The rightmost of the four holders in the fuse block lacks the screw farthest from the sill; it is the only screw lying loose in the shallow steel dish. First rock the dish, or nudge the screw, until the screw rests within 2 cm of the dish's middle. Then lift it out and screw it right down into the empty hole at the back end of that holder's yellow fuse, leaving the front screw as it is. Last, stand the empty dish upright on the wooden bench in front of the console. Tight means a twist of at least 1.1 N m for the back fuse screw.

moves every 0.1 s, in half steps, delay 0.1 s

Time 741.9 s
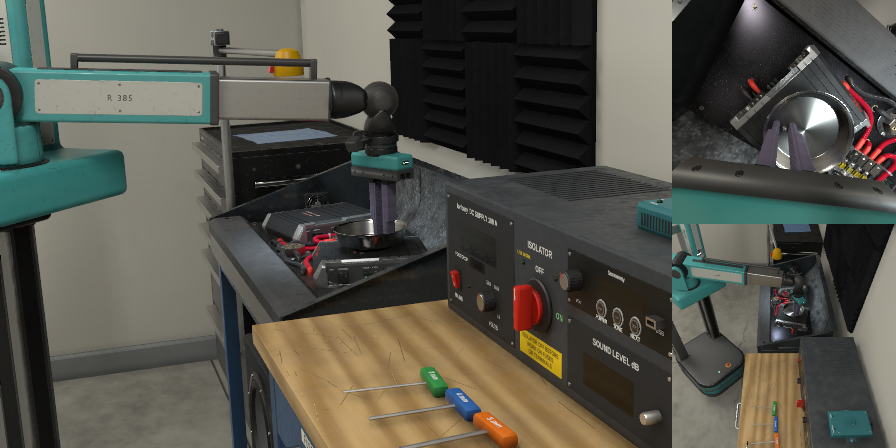C512 R522611719500600500433500574016e498539715

hold
hold
hold
hold
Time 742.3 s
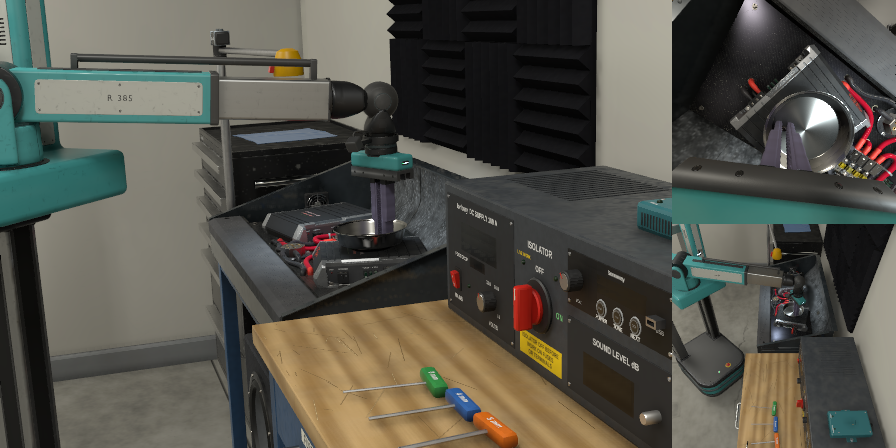C512 R522611719500600500433500574009e498539715

R497500503
R496500507
R493500510
R490500512
R488500511
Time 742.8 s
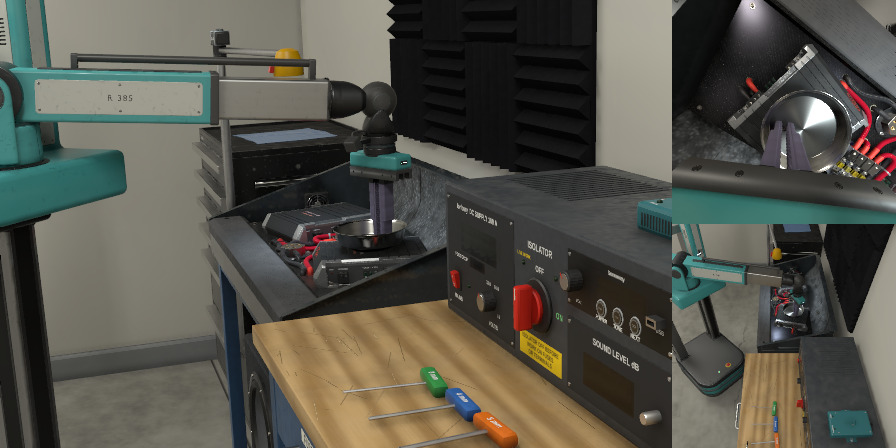C512 R521611721500600500433500574009e497539716

R490500512
R490500512
R490500512
R491500510
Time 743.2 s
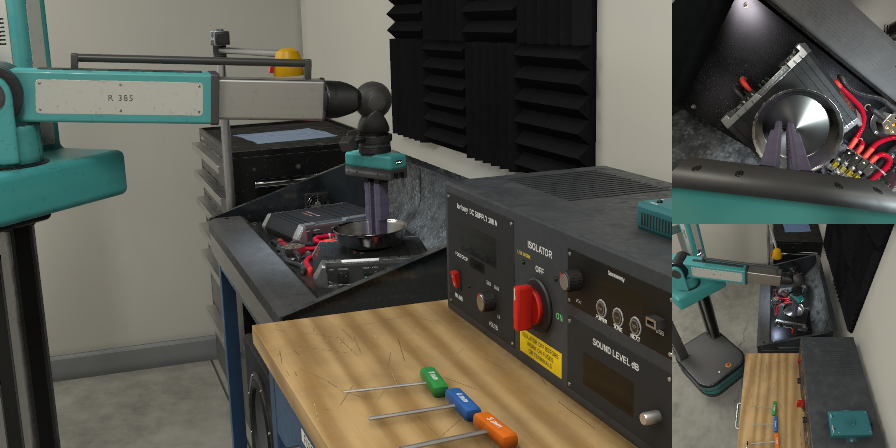C512 R519611723500600500433500574009e495539718

R493498508
hold
hold
R501500498
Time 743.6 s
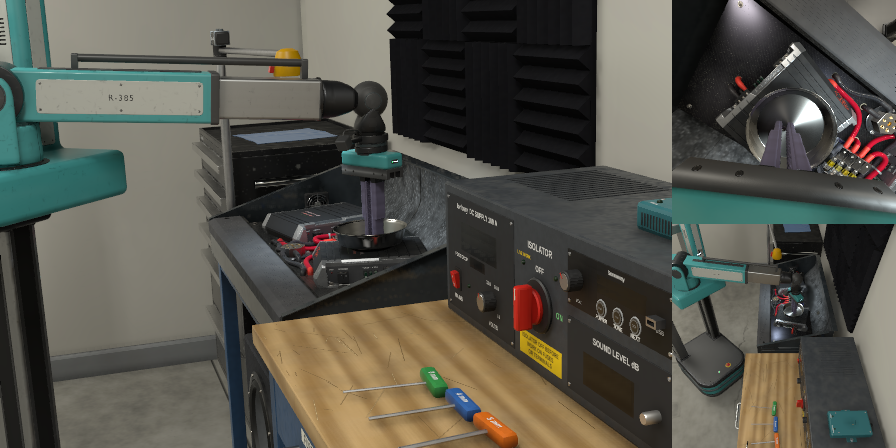C512 R518611725500600500433500574009e493539720

R503500497
R503500497
hold
hold
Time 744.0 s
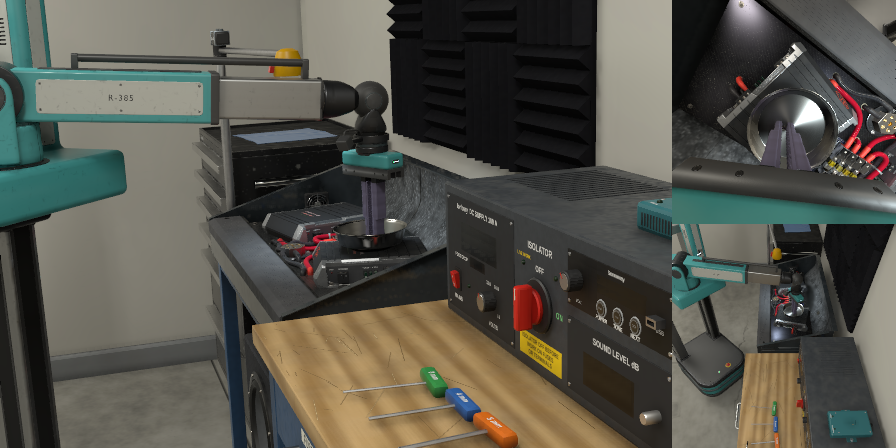C512 R518611724500600500433500574009e494539719

hold
R500500500500500500513
hold
hold
hold
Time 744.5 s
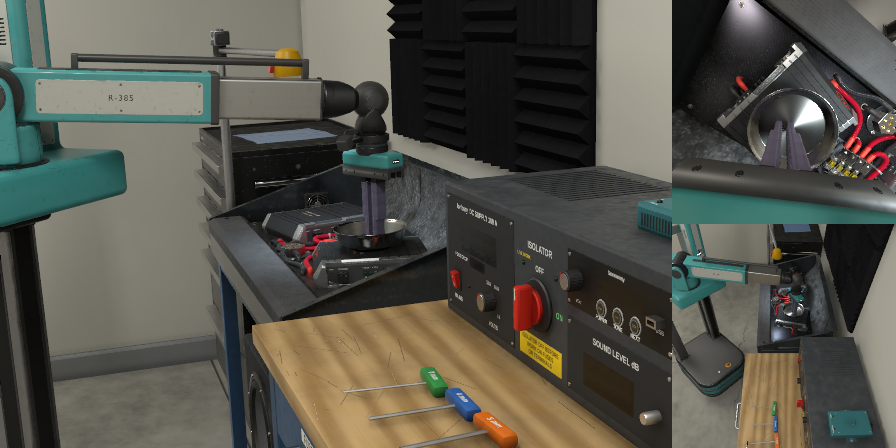C512 R518611724500600500433500574009e494539719

hold
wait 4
R500502500
hold
R500504500
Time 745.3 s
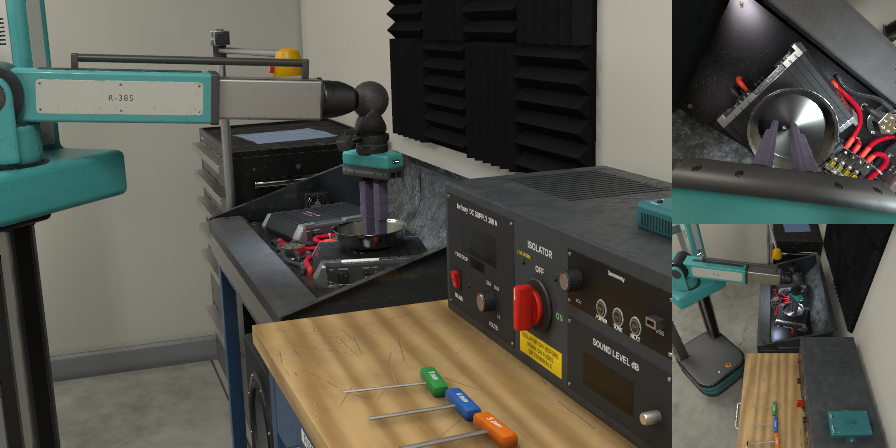C512 R518611724500600500433500574022e494539719

R500504500
hold
hold
R500490500
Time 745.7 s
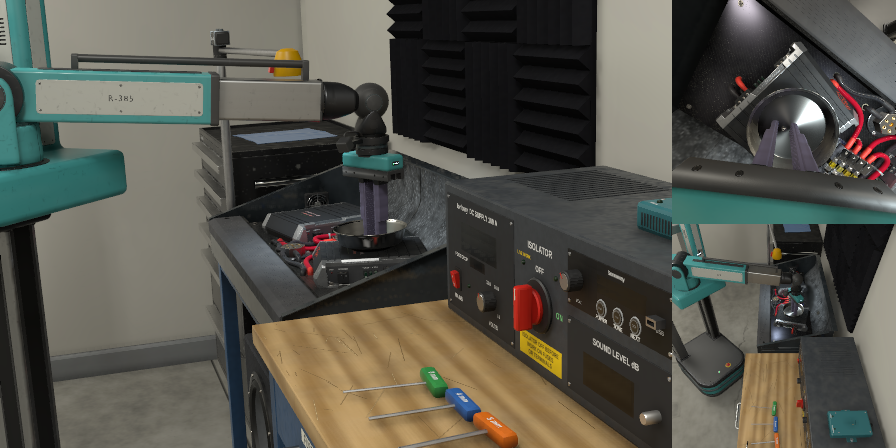C512 R518611724500600500433500574022e494539719

R501478498499494497500
R501476496496472486500
R501482496493446475500
R499488496491428468500
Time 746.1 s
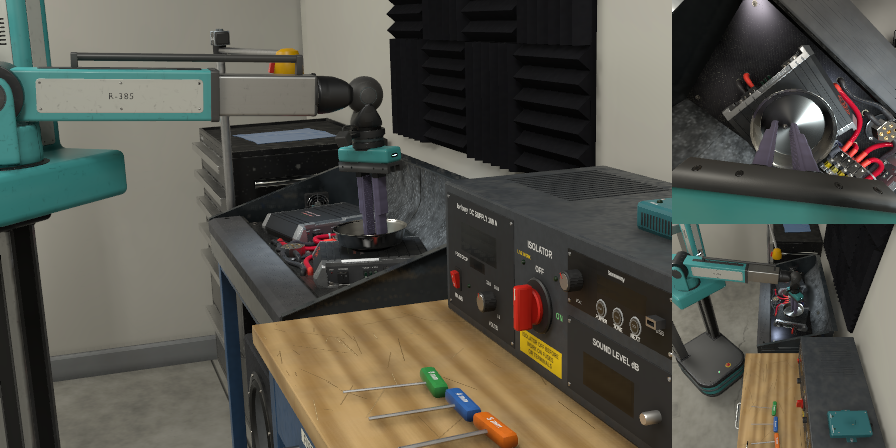C512 R518608724507600498424506564022e491536720

R501492498489420463500
R501494498489418461500
R502492501489422463500
R502490501486426466500
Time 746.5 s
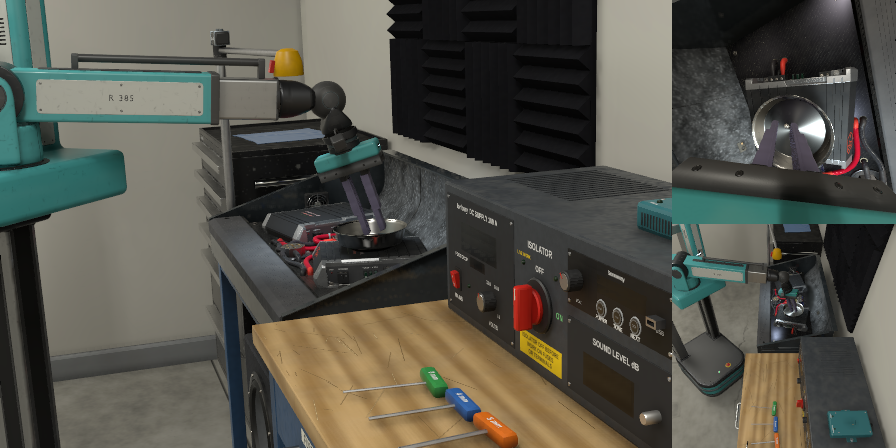C512 R518606723533594503406532512022e473537717

R499492502483428467500
R497494501472436470500
R501496498456448474500
R501500498445464476500
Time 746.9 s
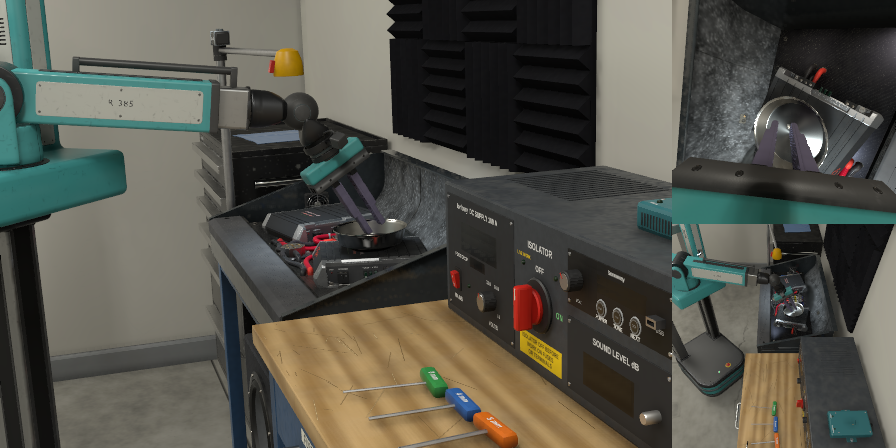C512 R518604723551586508423550461022e460541712

R503502499442478478500
R503498497441486479500
R503496497443488480500
R503494497443488480500
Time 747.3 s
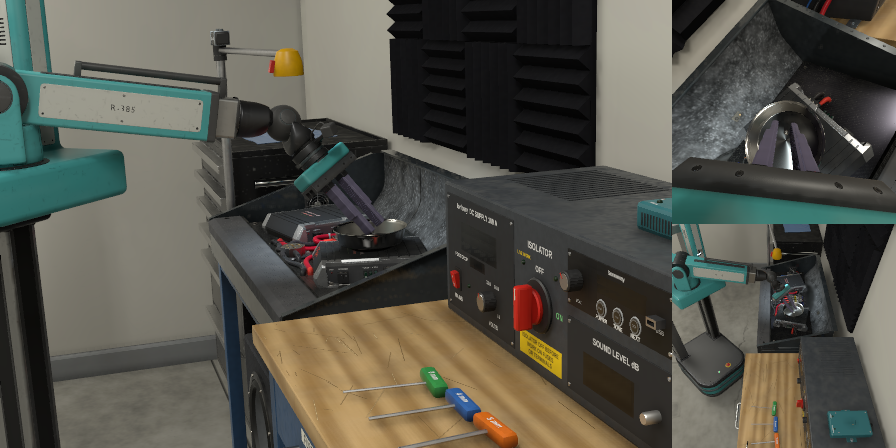C512 R519604723564575483439537430022e451546724

R503496499441488479500
R504494499440488479500
R504494501440488479500
R502500501455492484500
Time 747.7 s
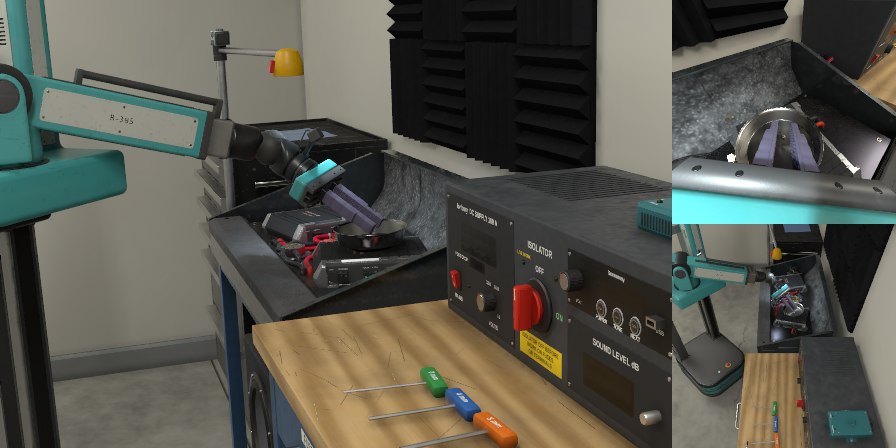C512 R519604723577552463450512414022e445558737

R502510501475496492500
R502510501
hold
hold
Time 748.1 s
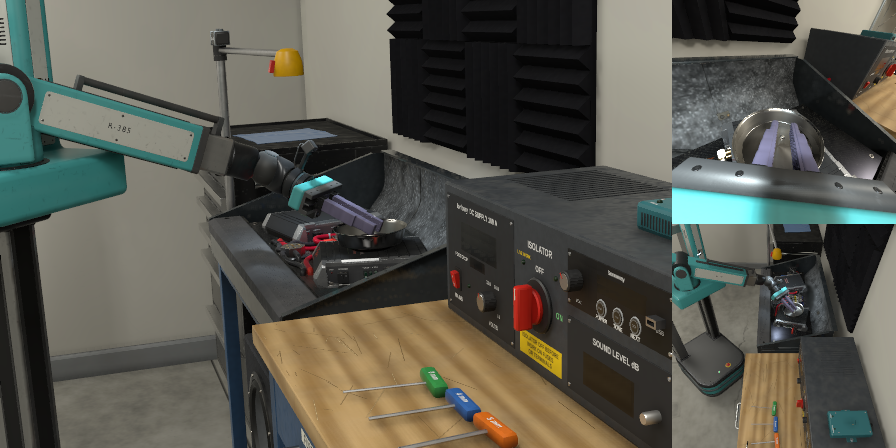C512 R519605724581541457453500412022e442568742

hold
hold
R501500498
hold
R501500498
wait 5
R500502500
R500506500
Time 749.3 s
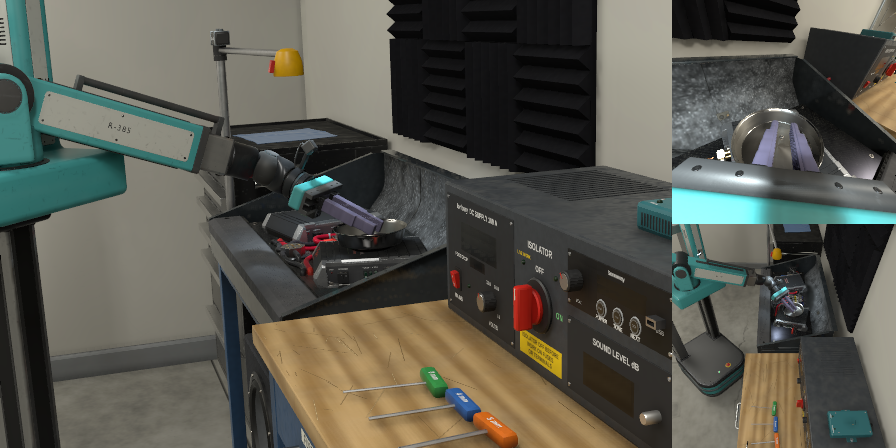C512 R519605723581541457453500412022e443567742

R499510502498498499500
R499512504
R499510502
R500508500
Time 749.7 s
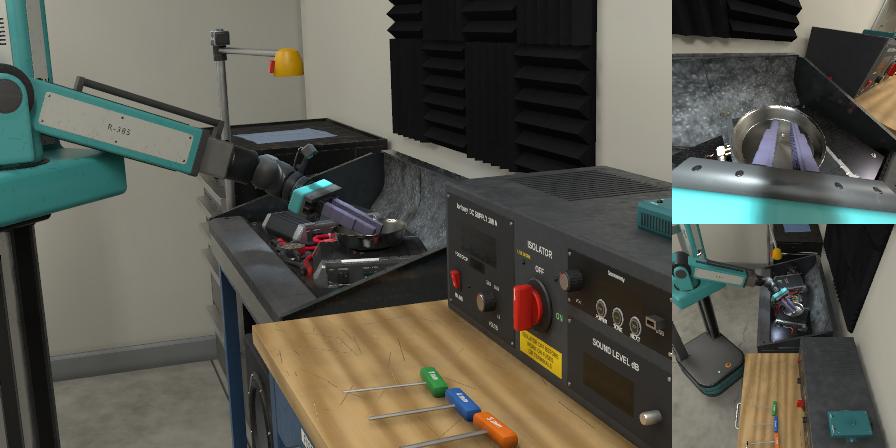C512 R519607724581540458454500411022e442569742

hold
hold
R500500500
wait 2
R499500502
hold
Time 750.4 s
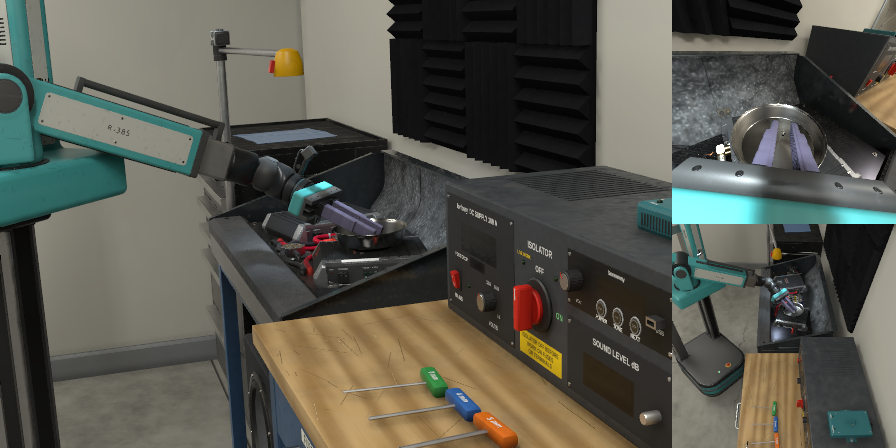C512 R519608724581540458454500411022e442570742

hold
hold
R500500500500500500496
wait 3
R500500500500500500496
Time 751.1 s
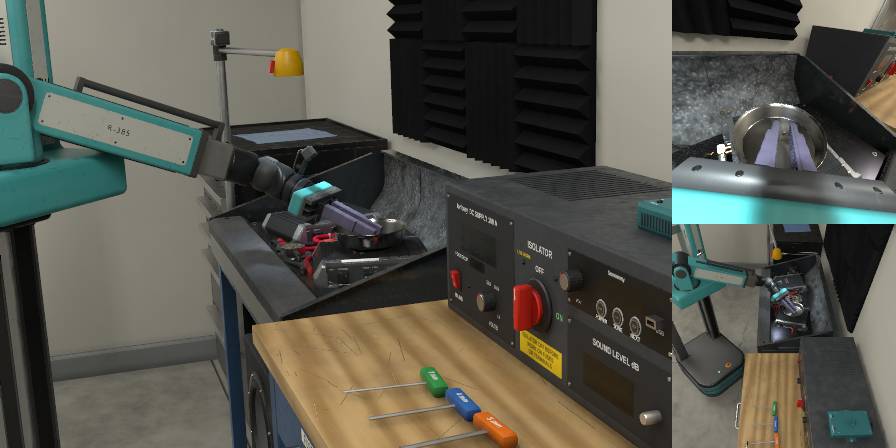C512 R519608724581540458454500411018e442570742

hold
R500500500500500500496
hold
R500500500500500500497
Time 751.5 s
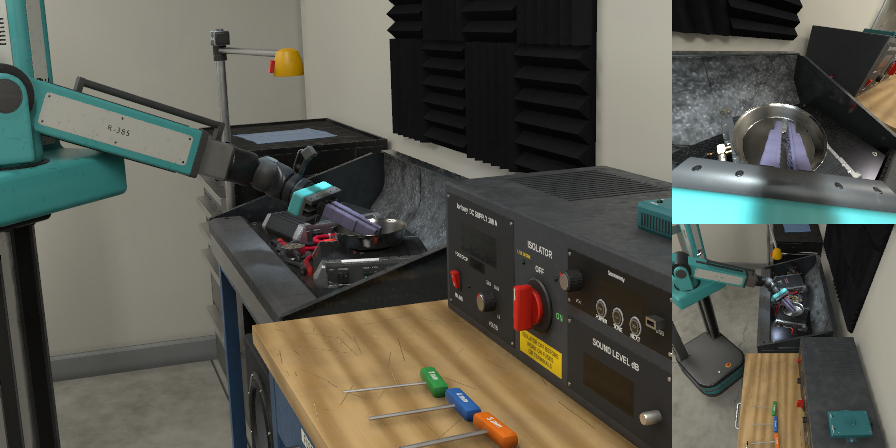C512 R519608724581540458454500411010e442570742

hold
hold
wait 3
R501484498500500500497
R500468500
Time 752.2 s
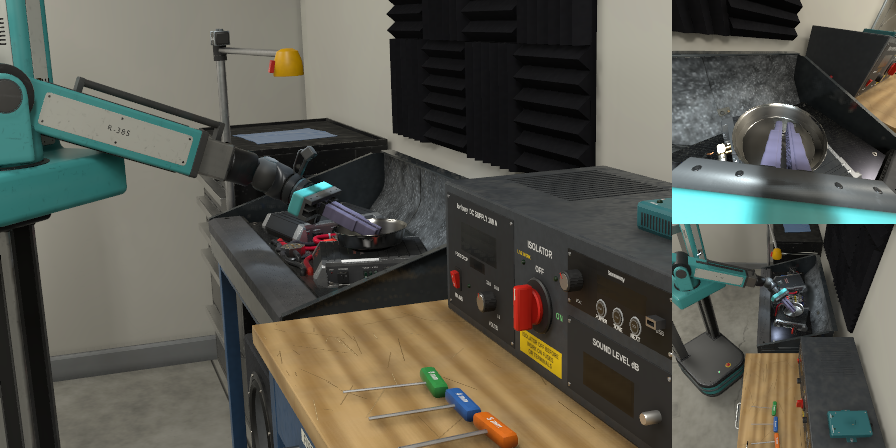C512 R519608724581540458454500411008e442570742

R500456506500498500500
R502454520500494500500
R503464549500484500500
R505478579501474498500
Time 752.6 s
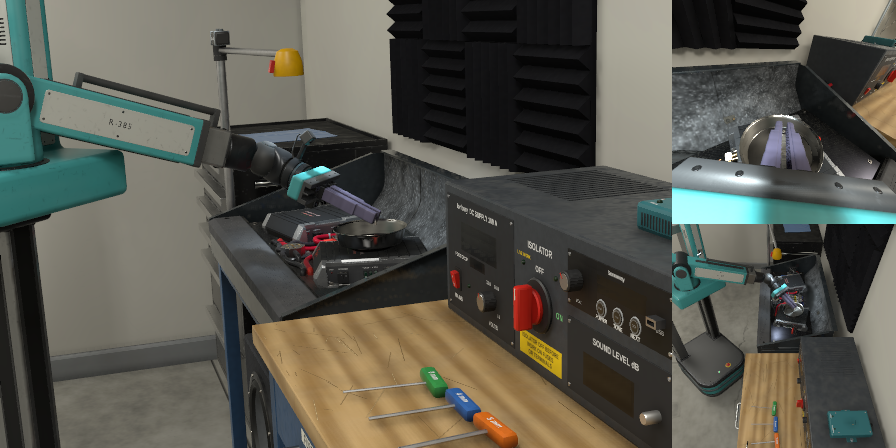C512 R519599727582540460457500410008e441563743

R503494604499464497500
R503504616499460497500
R503516612501456498500
R501528597501454498500
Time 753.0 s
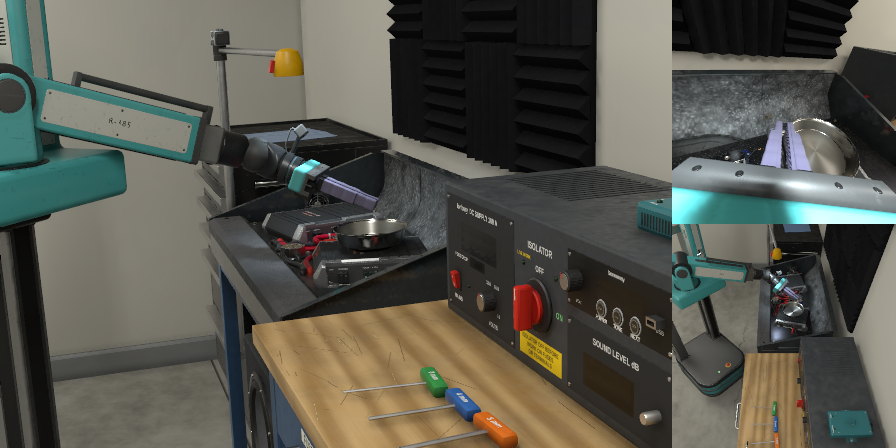C512 R520598749590539482481500402008e437562748

R496542574501450498500
R491552554500450500500
R490550532500462500500
R493530515500480500500
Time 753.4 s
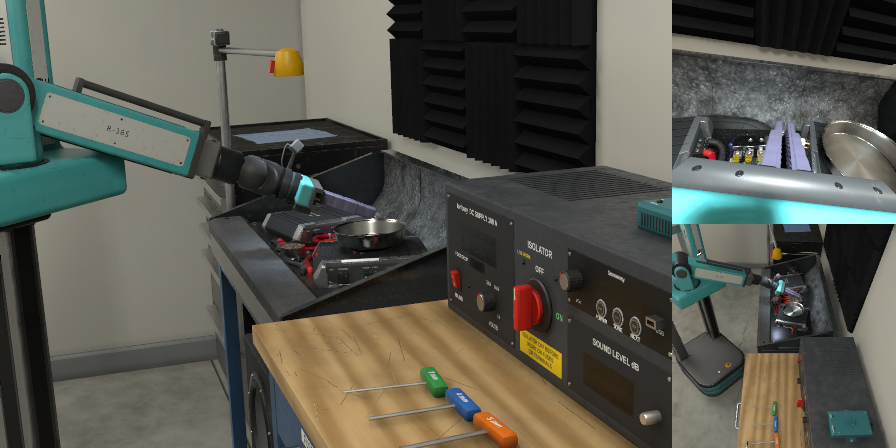C512 R518607764591538514515499401008e435569743

hold
hold
hold
hold
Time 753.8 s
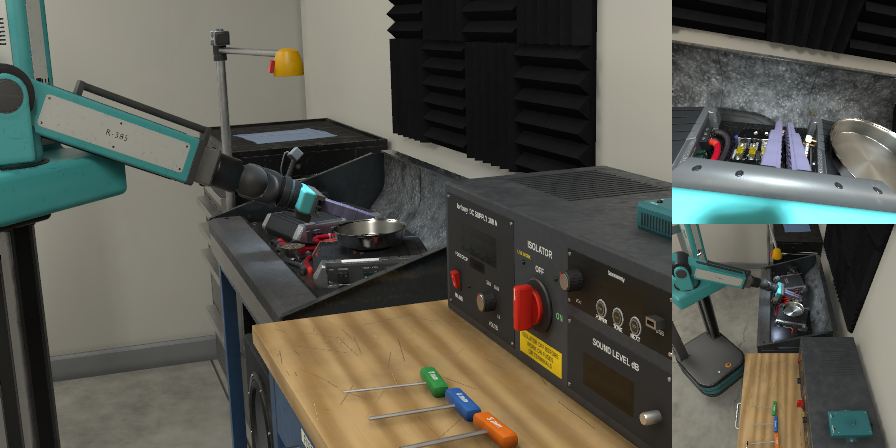C512 R518609765591538519521499402008e435572740

hold
R501498498e501502498
Re499504497
Re501502498
Re499504497
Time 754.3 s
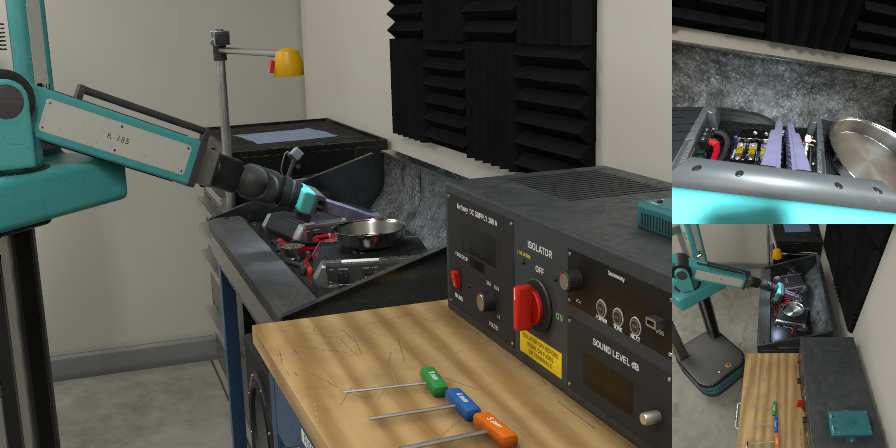C512 R518610765590538519520499402008e435573740

Re499506497
R500502500e501506498
hold
hold
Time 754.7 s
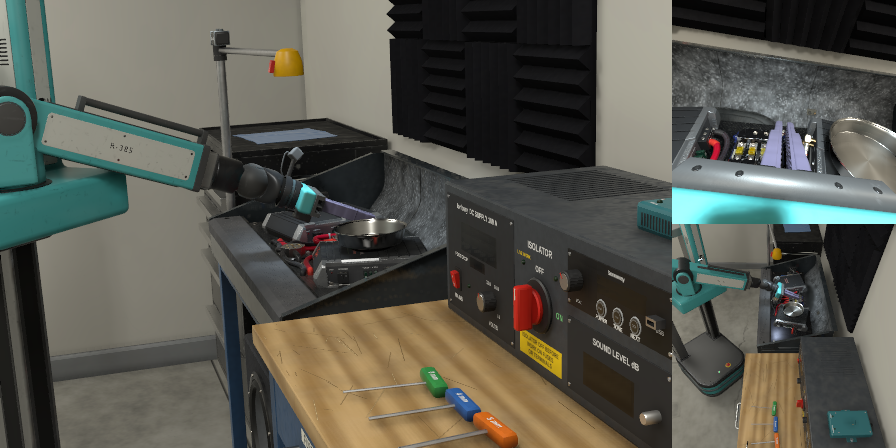C512 R518610765590538519520499402008e434574740

hold
hold
hold
R501506504502496501500
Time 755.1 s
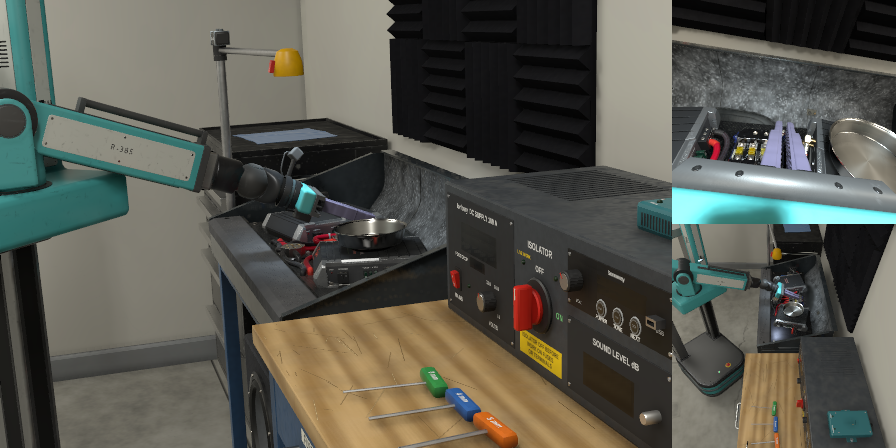C512 R518609765590538519520499402008e434574740

R500514506502492501500
R498522508500488500500
R497526510499486502500
R500528508
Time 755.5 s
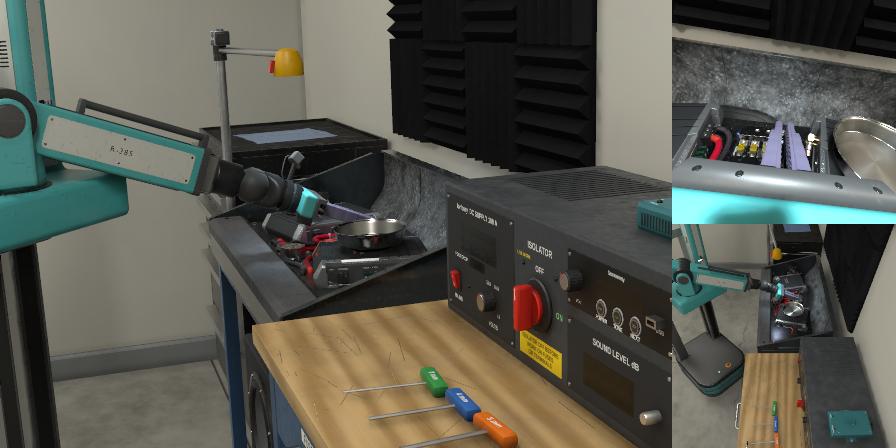C512 R518612766589538524526500403008e435576738

R501526504502496501500
R501522503
R503516499
hold
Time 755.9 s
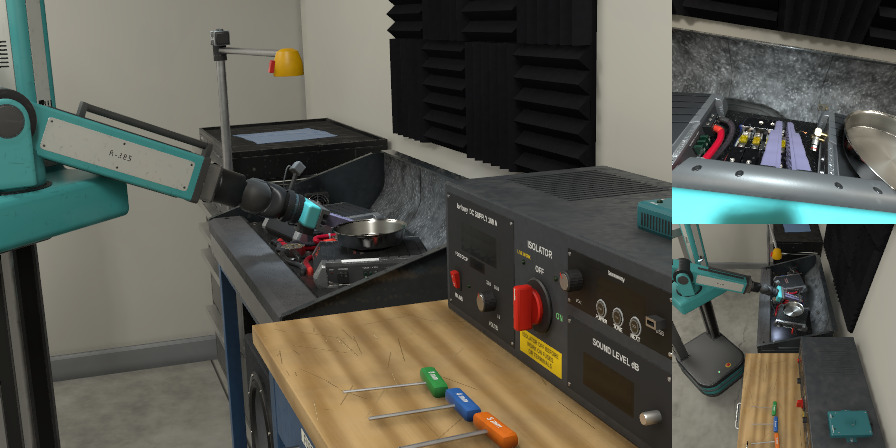C512 R518617767588539528530501405008e436580737

R500504500
hold
R500500500
hold
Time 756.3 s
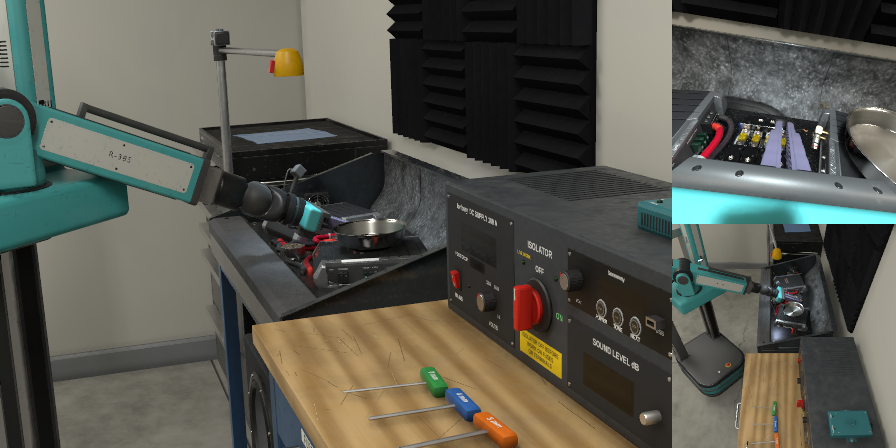C512 R518619767588539528530501405008e436581737

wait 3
R500502500
R500506500
hold
R500504500
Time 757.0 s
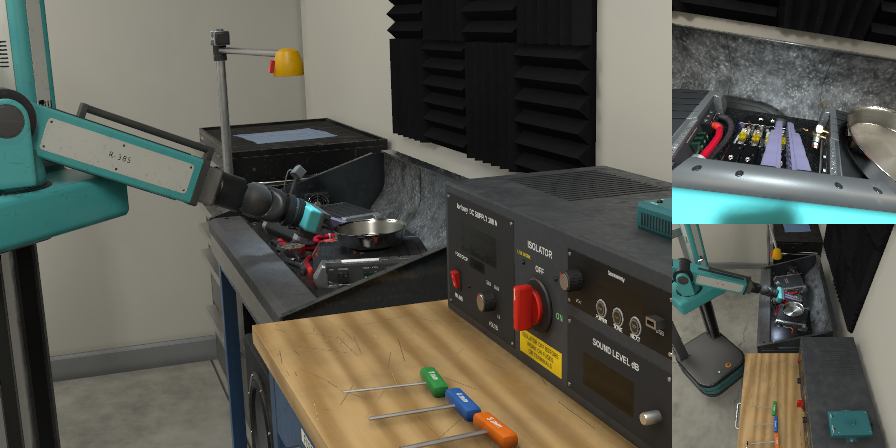C512 R518619767588539528530501405008e436582737

hold
hold
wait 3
R501502498
R501504498
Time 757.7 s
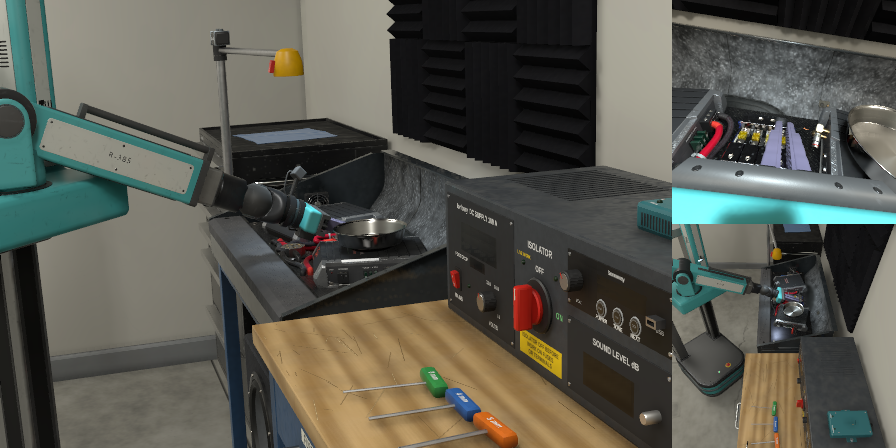C512 R518620767588539528530501405008e436582737

R500504500
hold
R500504500
hold
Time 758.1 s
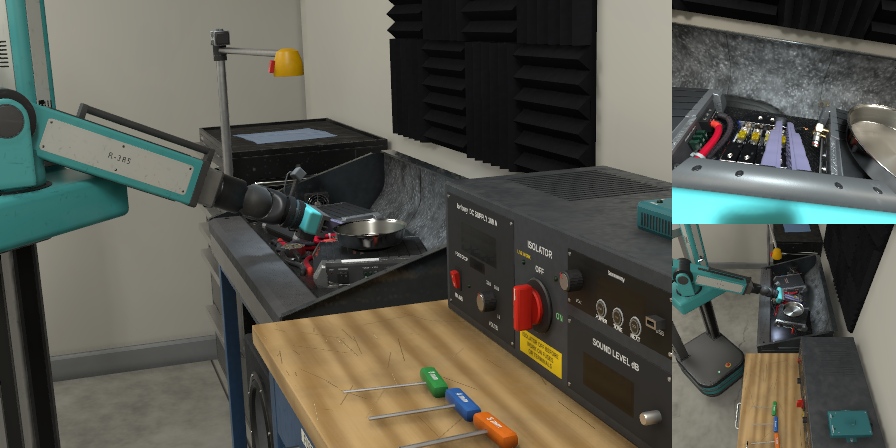C512 R518620767588539528530501405008e436583737

hold
R499504502
R497504501
hold
hold
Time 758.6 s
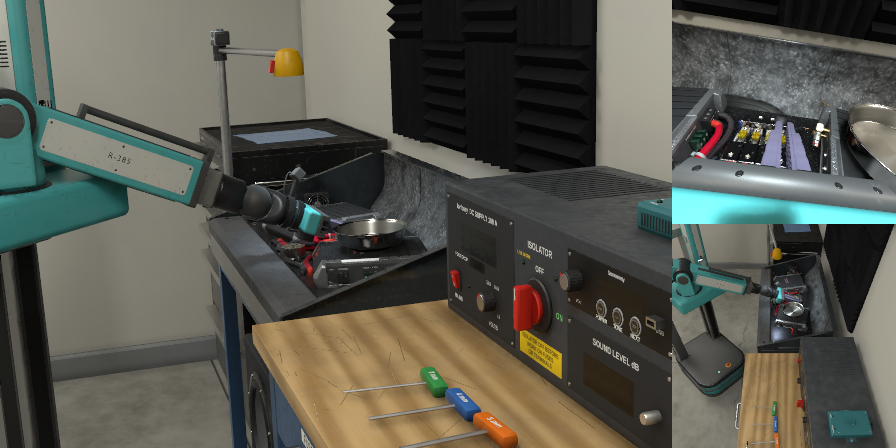C512 R517620767588538528530501405008e436583737

R499504502
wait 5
R501504498
hold
hold
hold
hold
R501504496
hold
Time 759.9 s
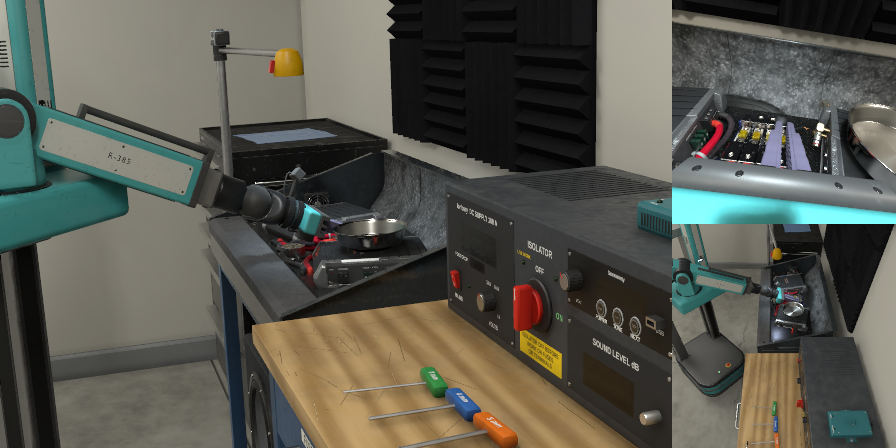C512 R517620767588538528530501405008e436583737

R503504497
hold
hold
hold
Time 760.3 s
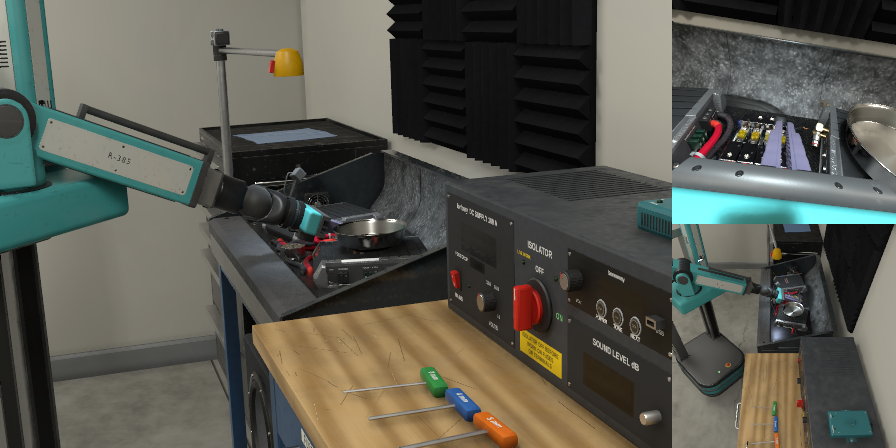C512 R518620767588538528530501405008e436583736

hold
hold
R500504500
hold
R499504502
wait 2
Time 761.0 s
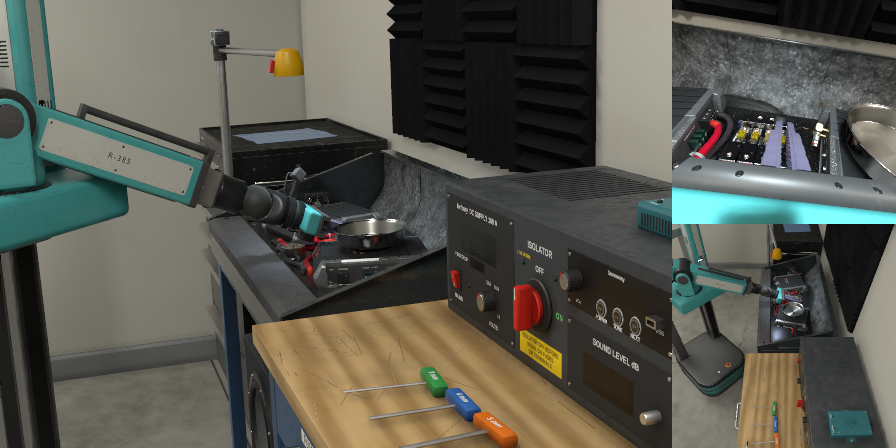C512 R518620767588538528530501405008e436583736

R499506502
hold
hold
R500506500498500506500
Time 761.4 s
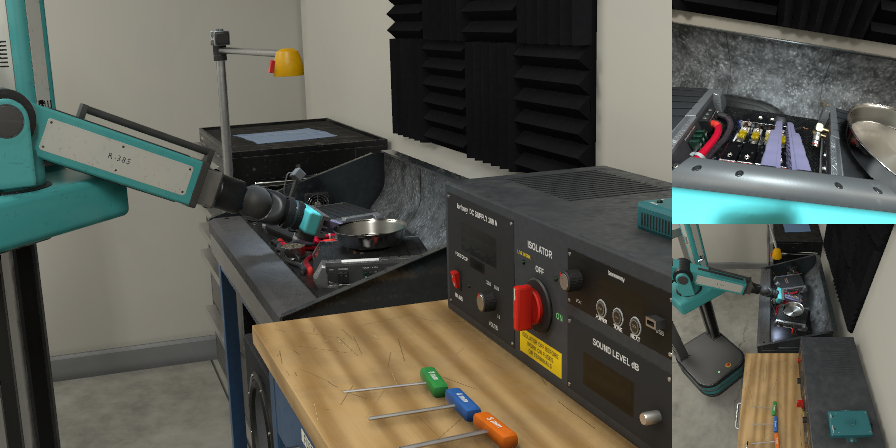C512 R518620767588538528530501404008e436583737

R500506500498500508500
R499506502498498508500
R499506502498498506500
hold
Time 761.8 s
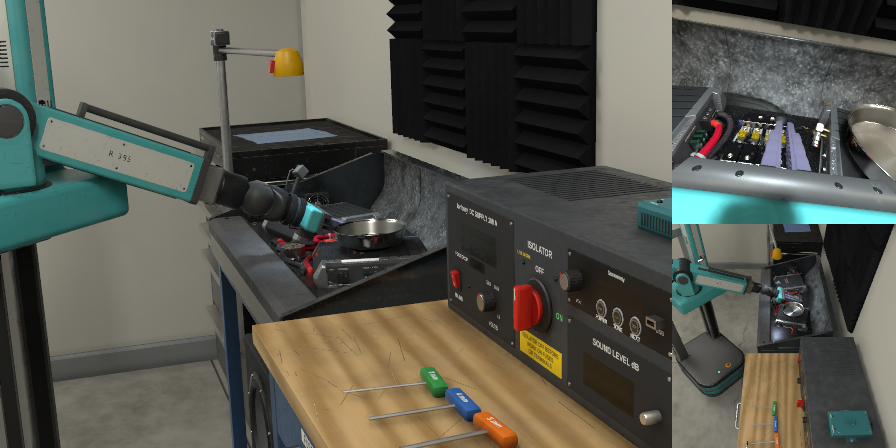C512 R518620767586542527530500405008e437581737

R499506502
hold
hold
R499506502
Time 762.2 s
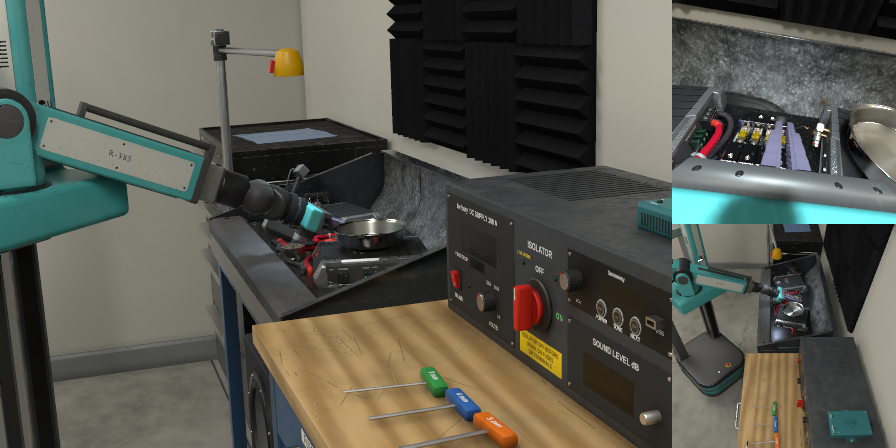C512 R518620767586543527530500405008e437581737

hold
R499506502
hold
hold
R499506502499500502508
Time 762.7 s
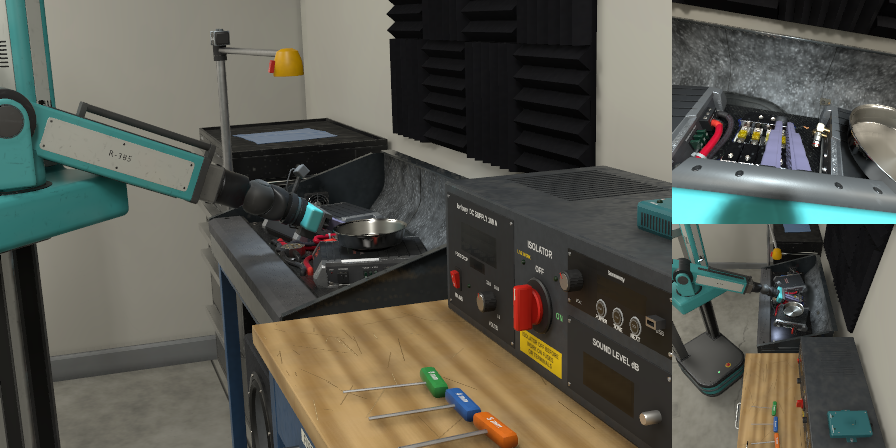C512 R518620767586543527530500405008e437581737

hold
hold
hold
hold
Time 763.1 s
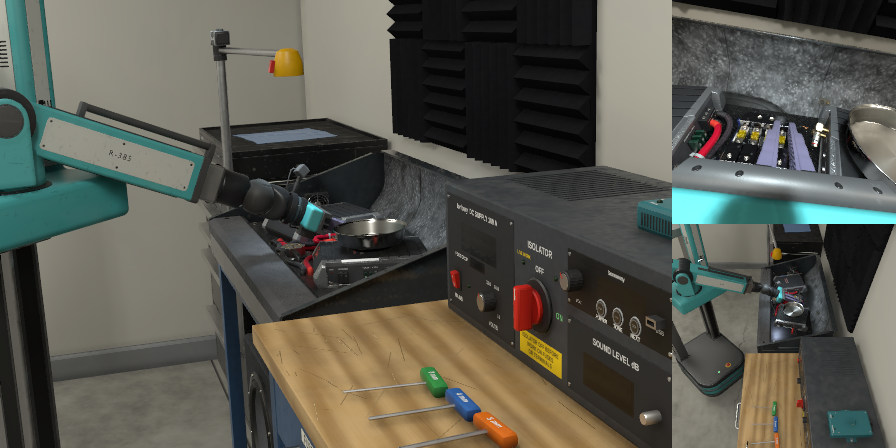C512 R518620767586543527530500404015e437581737

hold
hold
hold
R499498502
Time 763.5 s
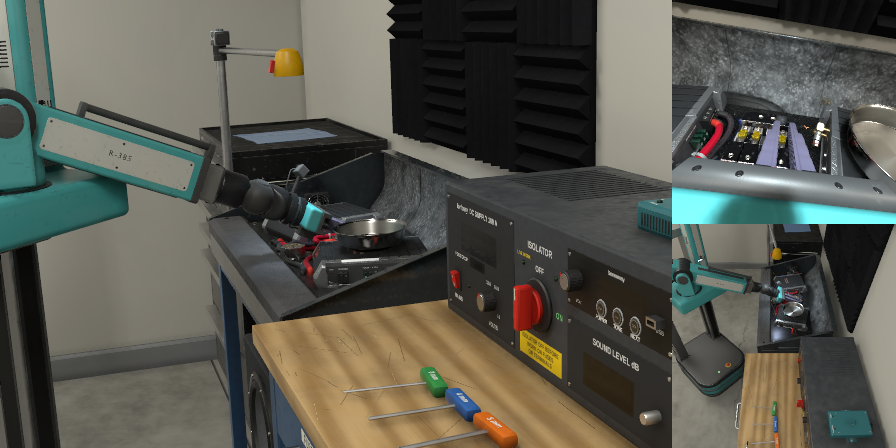C512 R518621767586543527530500405015e437581737

R499488502
R504472499499502502500
R508460496501506504500
R510456495502506507500
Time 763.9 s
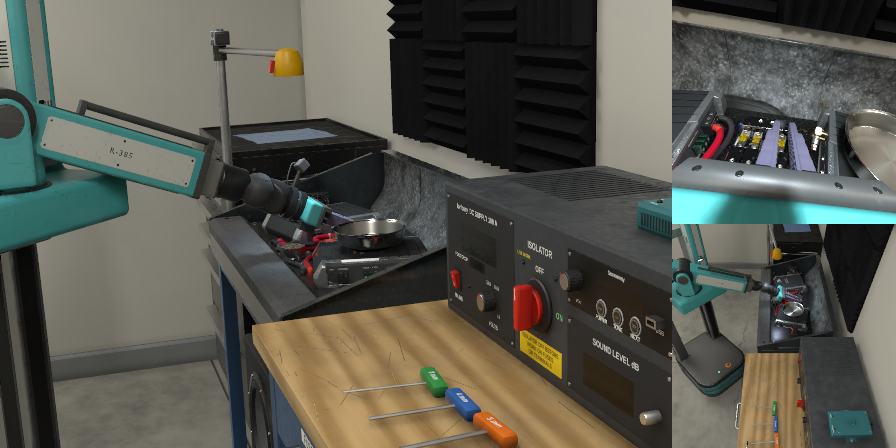C512 R518617767586544526529500404016e437578737

R522438484508514509500
R538416466515524513500
R541418444524528518500
R534436425533528521500
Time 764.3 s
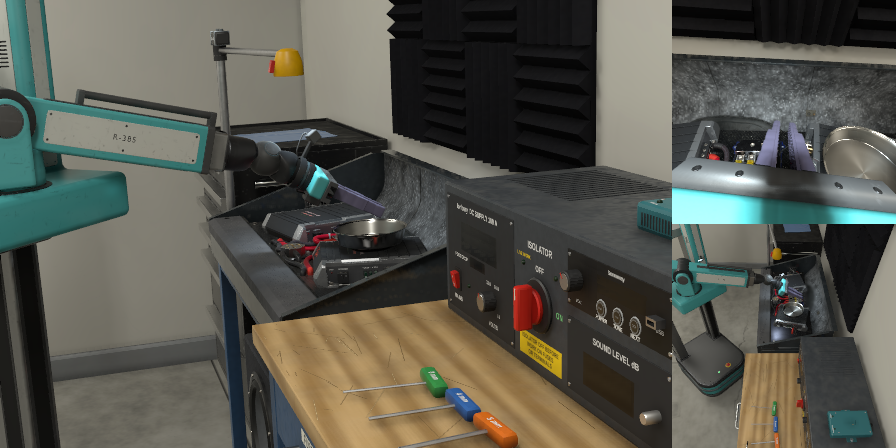C512 R524602762585550519516510402016e442564738

R524452409536528524500
R514466395537528528500
R505476384536526532500
R497484377533526535500
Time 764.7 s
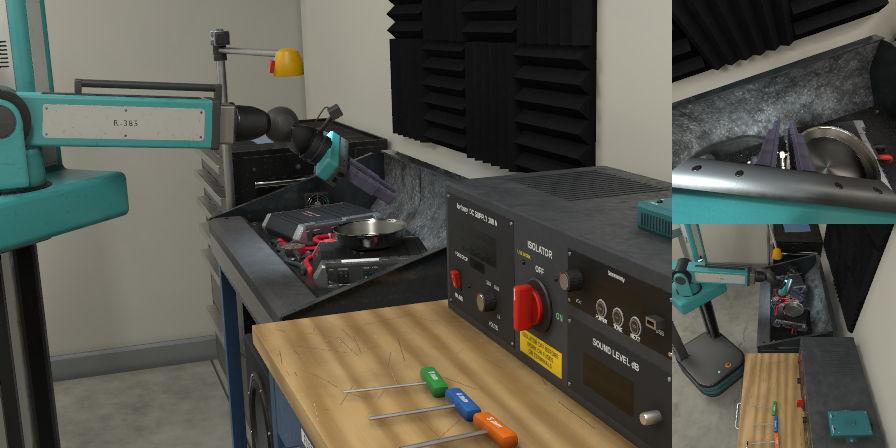C512 R528593742577561517492536407016e450549725

R491488376526526538526
R487492374520524538500
R486492372513524538500
R484494369509524538500
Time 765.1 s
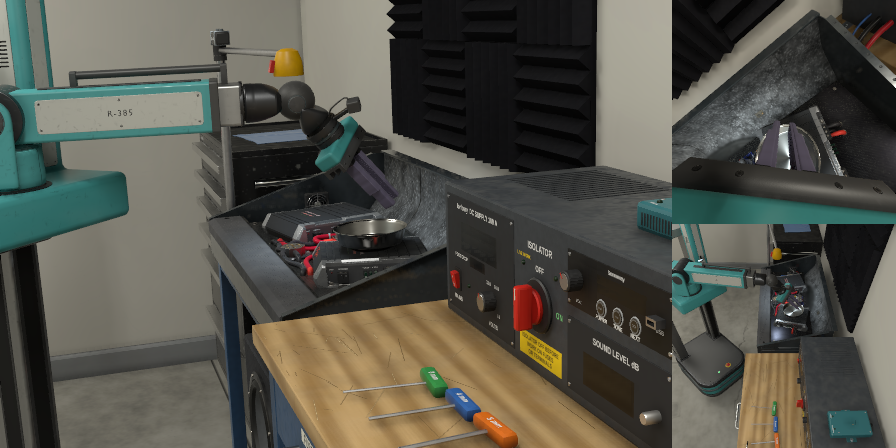C512 R527590715561577517465546418016e458538703

R484494369505522537500
R482496371501522536500
R483496369498522533500
R484496369497520529500
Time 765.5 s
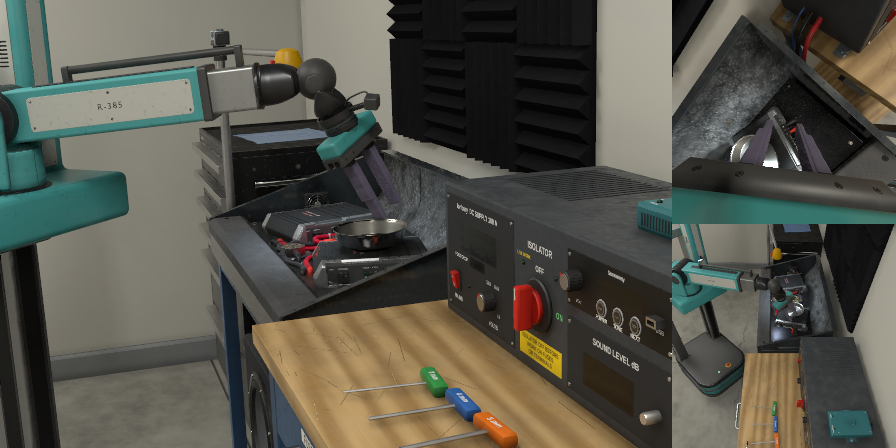C512 R523589687541591512441536428042e469528683

R486494370498520527500
R486494370499520523500
R488494371498520518500
R490494371497520516500
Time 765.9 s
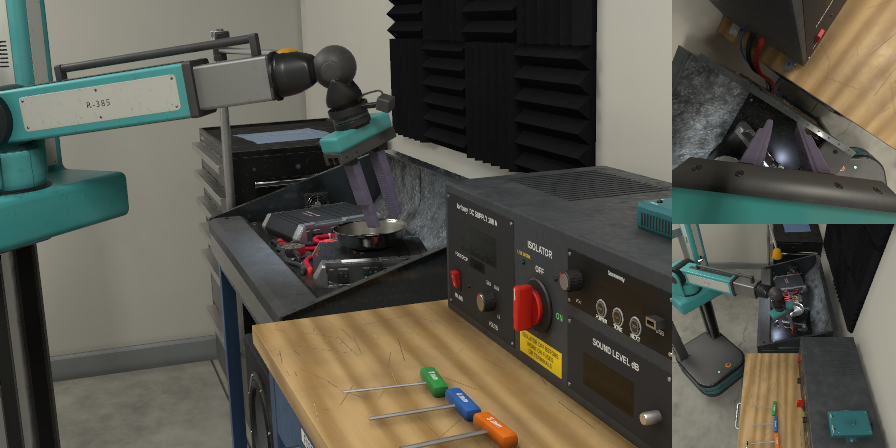C512 R521588660525597507426524437042e478523663

R495492370498520514500
R497492371499520510500
R498492372500520506500
R498492372502520507500
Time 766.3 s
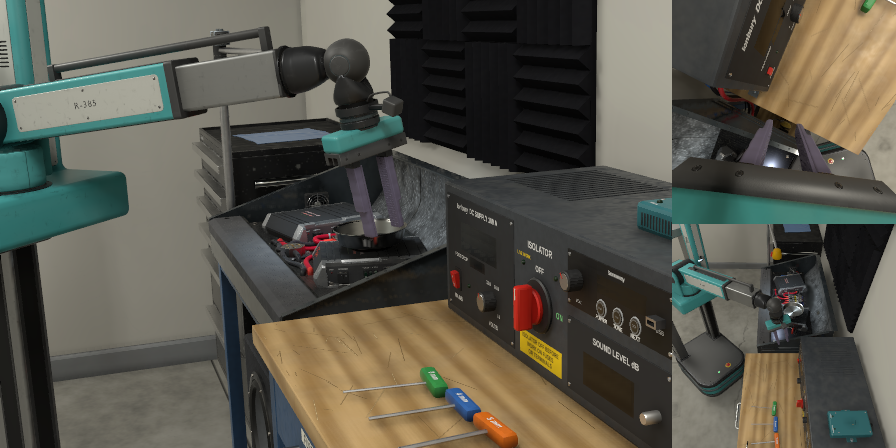C512 R520586632517598504416517449042e484520641

R500492372503520505500
R505492372501518504500
R507492372499518504500
R509492373500518506500
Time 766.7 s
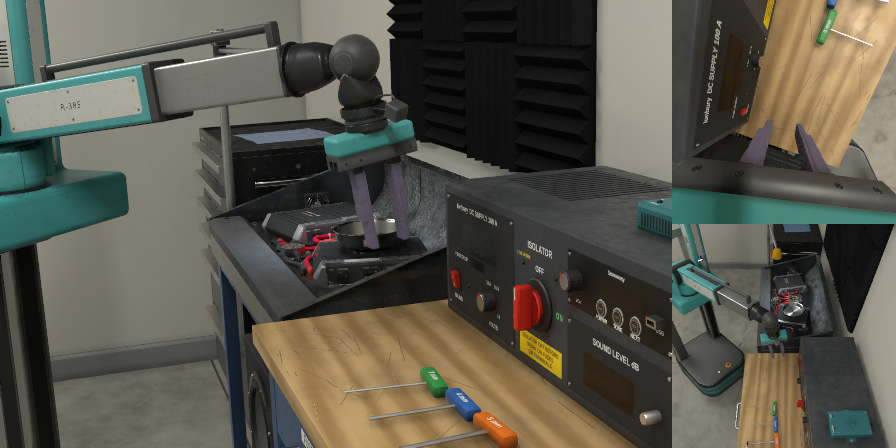C512 R521584605514599503409514461042e488518617

R509494373500518506500
R512494374500518508500
R514494381499516510500
R517496394498512512500
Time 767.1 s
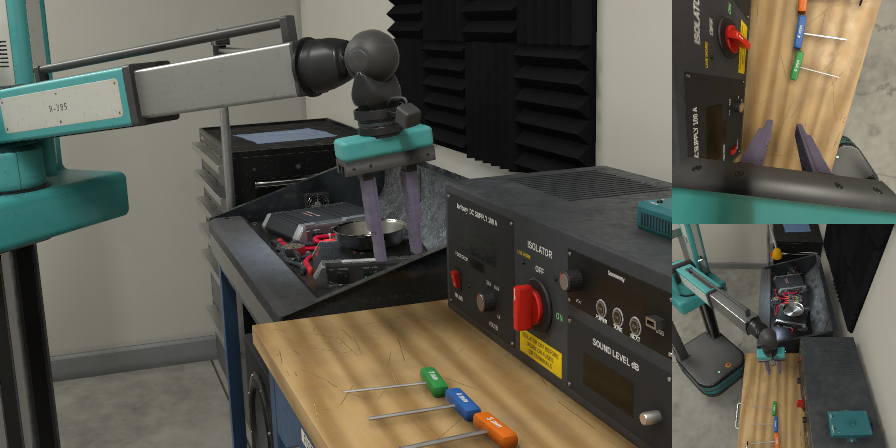C512 R523583578509600502404509474042e495516593

R516498411496510511500
R513498431497508510500
R509498452498506508500
R503498476
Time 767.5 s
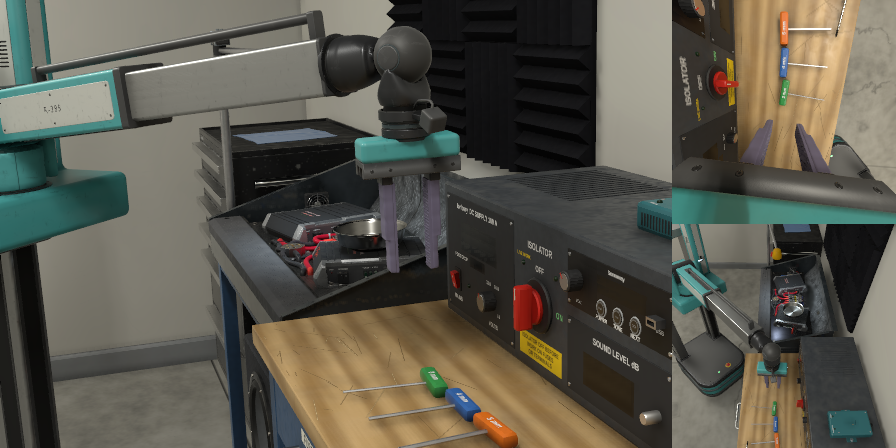C512 R526582560501600501402501480042e505515576

hold
hold
hold
hold
